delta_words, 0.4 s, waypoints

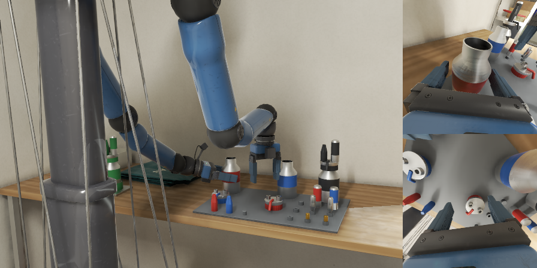R 212 392 1407, -1 100 1, 94 1 35, 80. L 106 423 1571, 96 26 11, 11 0 -99, 94. Base. Camera 1338, 0 16 99, 100 3 0

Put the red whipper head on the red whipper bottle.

R right 23 down 29 near 36 cw 9 L right 0 B500500500
